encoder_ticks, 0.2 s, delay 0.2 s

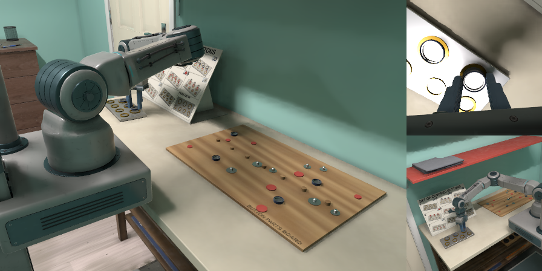R joints -14 82 78 89 -82 79 64, 386 475 38, 1 0 -100, 61 -79 0, 33. Torso joints 511. Base. Camera -82 -683 484, 52 74 -43, 83 -56 2
1883,2982,2938,3056,1113,2942,2773,33,511,0,0,2048

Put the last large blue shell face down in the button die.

1880,2989,2929,3053,1107,2931,2774,29,511,0,0,2048
